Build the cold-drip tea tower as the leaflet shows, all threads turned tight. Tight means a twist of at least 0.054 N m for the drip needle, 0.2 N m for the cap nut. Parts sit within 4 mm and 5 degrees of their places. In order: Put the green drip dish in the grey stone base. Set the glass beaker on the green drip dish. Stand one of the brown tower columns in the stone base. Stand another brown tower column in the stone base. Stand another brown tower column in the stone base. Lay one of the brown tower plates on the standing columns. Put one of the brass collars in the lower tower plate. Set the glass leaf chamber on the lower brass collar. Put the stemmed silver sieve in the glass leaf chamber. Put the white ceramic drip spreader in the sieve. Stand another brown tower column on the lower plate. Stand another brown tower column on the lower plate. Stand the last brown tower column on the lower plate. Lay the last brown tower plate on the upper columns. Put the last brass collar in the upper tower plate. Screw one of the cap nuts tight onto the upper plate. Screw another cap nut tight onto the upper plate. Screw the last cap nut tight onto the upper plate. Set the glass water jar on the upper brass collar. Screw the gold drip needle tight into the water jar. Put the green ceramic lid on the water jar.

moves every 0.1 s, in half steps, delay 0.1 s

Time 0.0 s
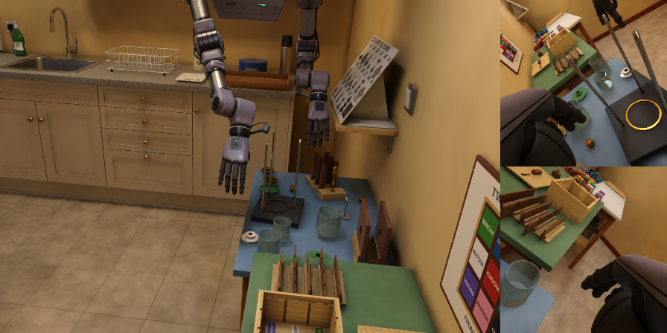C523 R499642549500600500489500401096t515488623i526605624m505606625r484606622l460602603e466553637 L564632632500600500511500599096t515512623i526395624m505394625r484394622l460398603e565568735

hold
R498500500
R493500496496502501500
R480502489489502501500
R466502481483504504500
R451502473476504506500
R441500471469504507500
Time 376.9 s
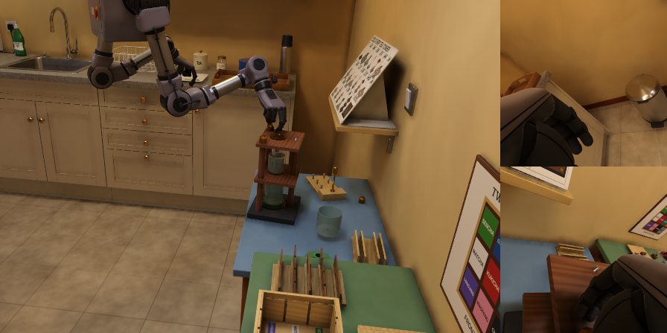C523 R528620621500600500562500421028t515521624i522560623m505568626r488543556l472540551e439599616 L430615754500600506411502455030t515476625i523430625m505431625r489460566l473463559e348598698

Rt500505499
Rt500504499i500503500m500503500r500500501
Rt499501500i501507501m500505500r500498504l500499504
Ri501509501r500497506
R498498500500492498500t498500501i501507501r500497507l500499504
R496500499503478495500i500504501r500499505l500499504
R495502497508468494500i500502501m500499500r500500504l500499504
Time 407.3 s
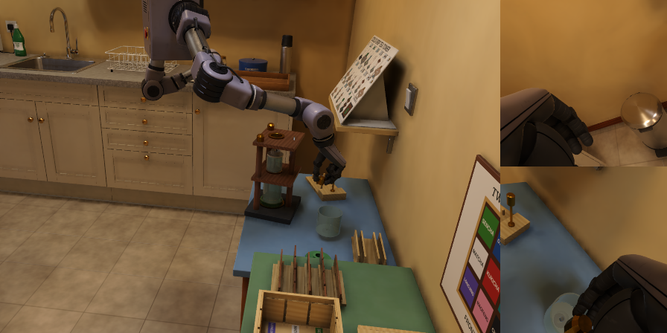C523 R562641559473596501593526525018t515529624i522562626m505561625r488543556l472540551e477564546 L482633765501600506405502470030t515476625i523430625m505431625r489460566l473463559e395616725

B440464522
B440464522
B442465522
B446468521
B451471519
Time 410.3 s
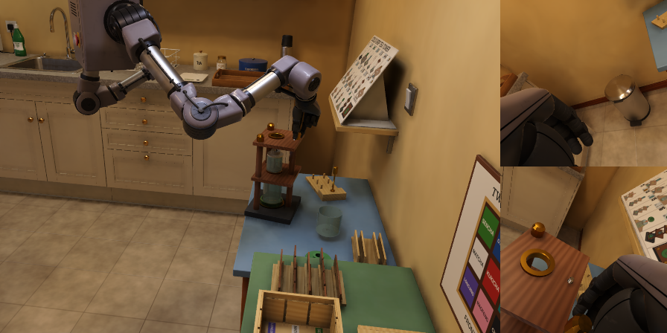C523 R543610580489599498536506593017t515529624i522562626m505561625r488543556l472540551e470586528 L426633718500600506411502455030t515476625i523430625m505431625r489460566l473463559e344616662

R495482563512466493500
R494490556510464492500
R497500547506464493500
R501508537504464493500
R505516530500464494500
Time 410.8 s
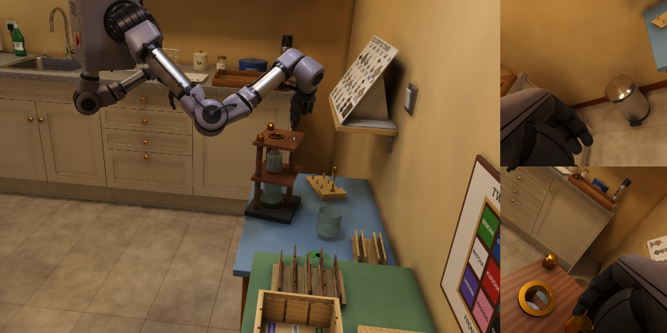C523 R542607596496600503503497600017t515529624i522562626m505561625r488543556l472540551e476590544 L426633718500600506411502455030t515476625i523430625m505431625r489460566l473463559e344616662

R505524522497468495500
R503534513497480497500
R499536504
R499526498
hold
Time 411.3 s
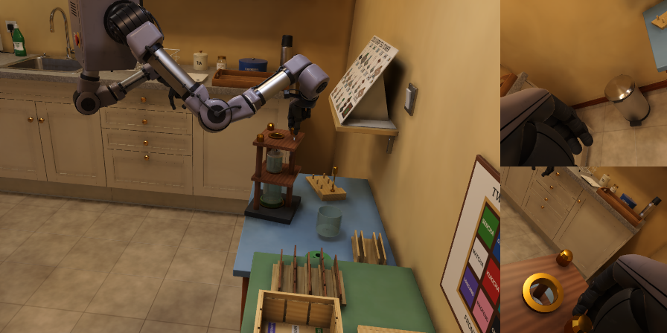C523 R543615600498600501484499599017t515529624i522562626m505561625r488543556l472540551e478592555 L426633718500600506411502455030t515476625i523430625m505431625r489460566l473463559e344616662

hold
hold
R503502503
R505504505
R505502505
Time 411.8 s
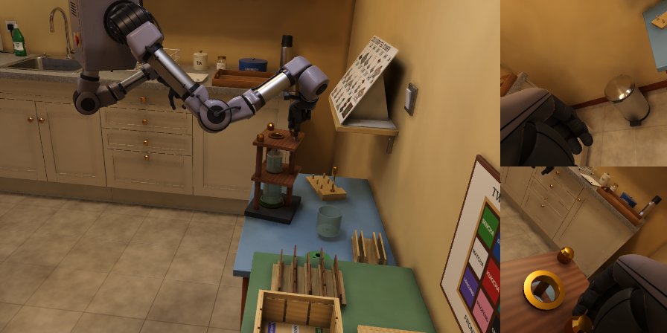C523 R543615600499600501485499599017t515529624i522562626m505561625r488543556l472540551e478592555 L426633718500600506410502455030t515476625i523430625m505431625r489460566l473463559e344616662

hold
R500504498
R500510498
R500512500
R500512502
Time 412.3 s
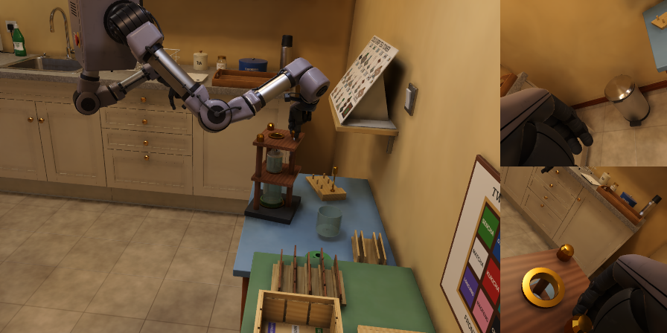C523 R544617600499600501485499599017t515529624i522562626m505561625r488543556l472540551e478592556 L426633718500600506410502455030t515476625i523430625m505431625r489460566l473463559e344616662

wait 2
R500502500
hold
R500502500500504500500
R500502500500524500500
R500502500500546500500
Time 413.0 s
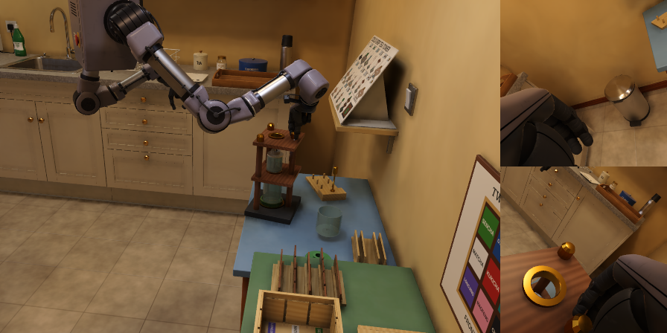C523 R544618600499600501488499599017t515529624i522562626m505561625r488543556l472540551e477593556 L426633718500600506411502455030t515476625i523430625m505431625r489460566l473463559e344616662

R500502498500556498500
R500502498500558498500
R500504498500556500500
R502504499500560500500
R500504498498580500500
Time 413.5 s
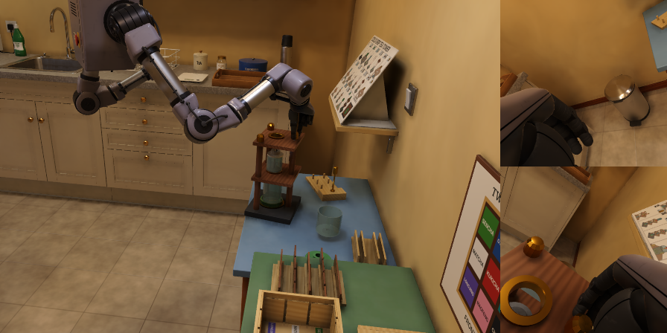C523 R544618600499600502537499593017t514529624i522562626m505561625r488543556l472540551e468598549 L426633718500600506411502455030t515476625i523430625m505431625r489460566l473463559e344616662

R501504496498600500500
R501504496500610500500
R499506496498614500500
R499506496498612500500
R499506496498614501500
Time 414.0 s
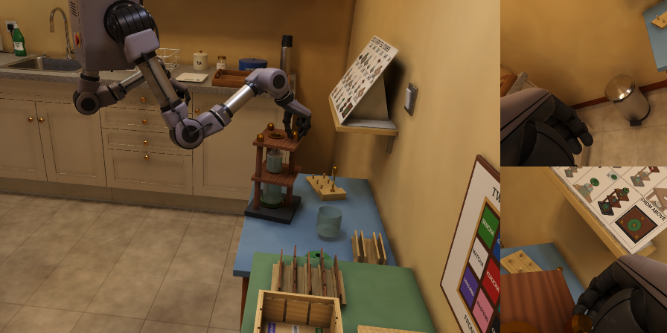C523 R544618600500600502596499527017t515529624i522562626m505561625r488543556l472540551e456609564 L426633718500600506411502455030t515476625i523430625m505431625r489460566l473463559e344616662

R497506495498614501500t501520493m500494498
R497506497496612501500
R497508497496612501500
R497508497497610503500t501515495i499491497m500495498
R497508497498592501500t501505499i500497499m500498499
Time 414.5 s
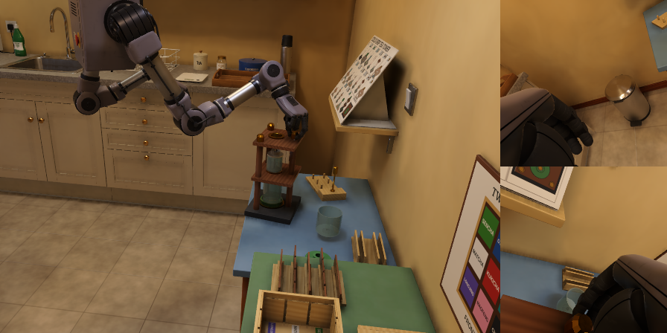C523 R544618600501600501573500432017t514529624i522562626m505561625r488543556l472540551e454607592 L426633718500600506411502455030t515476625i523430625m505431625r489460566l473463559e344616662

R497508497498564501500t501500500i500501500m500501500
R496506499498516501500t501500500
R498504500498468501500t501500500i500501500m500501500
R498502500500430502500i500501500m500501500
R499502498500410500500t500498500i500503500m500503500
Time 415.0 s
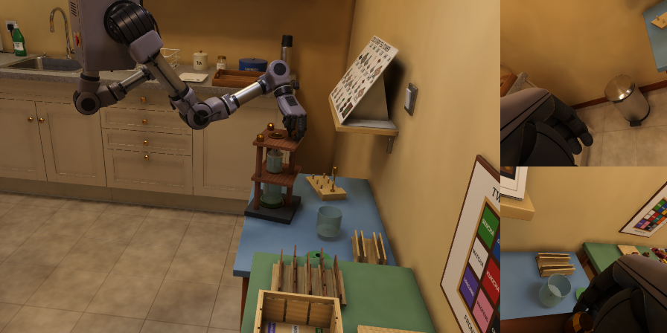C523 R544619600500600500560500420021t515527624i522565626m505562625r488543556l472540551e459603597 L426633718500600506410502455030t515476625i523430625m505431625r489460566l473463559e344616662

R500500498500402500500
R500500500500398500500
R502498500502398499500
R500498500502400499500t500501500i500501500m500502500r500499503l500499503
R500500500502400500500r500499505l500499504
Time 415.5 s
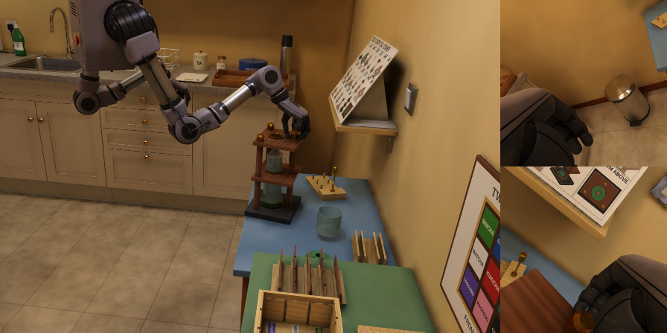C523 R544619599500600499600500498026t515525624i522567626m505565625r488543556l472540551e452611580 L426633718500600505410502455030t515476625i523430625m505431625r489460566l473463559e344616662

R500500500502400500500m500502500r500499505l500498505
R500498500502398500500t500501500r500499505l500499504
R498498500502400500500r500499503
R500500500501400502500i500499499r500499502
R500500498501398502500r500499502l500499501
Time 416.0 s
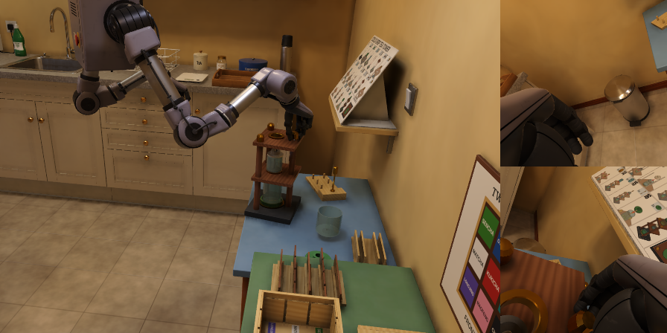C523 R543620600501600499561501579026t515526624i522568626m505567625r489541563l473538557e460605554 L426633718500600505410502455030t515476625i523430625m505431625r489460566l473463559e344616662

R500498498503402503500
R500498500503402503500t500501500i500499500m500499500r500500502l500500502
R502498500501416502500t500504500i500501500m500495500
R502498500502440500500l500500501
R500498500500488500500t500499500i500501500m500500499
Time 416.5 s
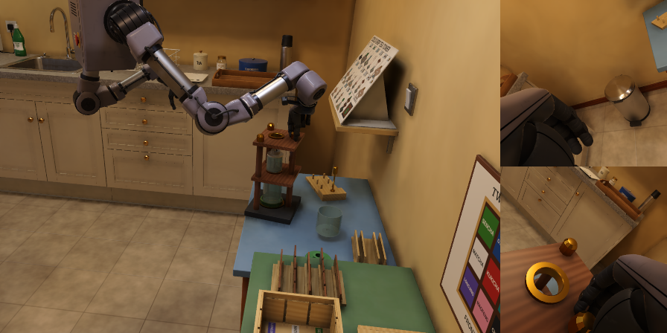C523 R544619600501600500482500598023t515528624i522567625m505565625r489540566l473538559e476594555 L426633718500600506411502455030t515476625i523430625m505431625r489460566l473463559e344616662

R498500500500536502500t501507498i500497499m500498498r500500499l500500499
R498502500500572502500t501513497i499493499m500495498r500500497l500500497
R500500498500592500500t501511497i500495499
R500500500500600500500t501510497i500495499m500494498r500500497
R500500500500600500500t501511496i500494498m500493497r500500497l500500498
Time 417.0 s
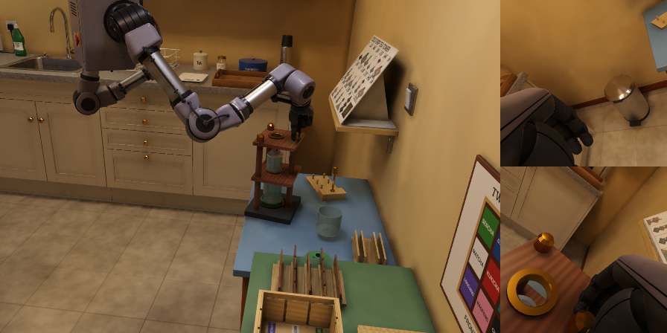C523 R544619599500600499531500595019t515531624i522566625m505565625r489540563l473538557e469598550 L426633718500600506410502455030t515476625i523430625m505431625r489460566l473463559e344616662

R500500500500602498500t501513496i499493498m500492497l500500498
R500500500500602498500t502515495i499492498m500492497r500500497l500500498
R502500500500602500500l500501498
R502500499498600500500t502516495i499491498m500491497r500501497l500501498
R500498498498598500500t501516495l500501498
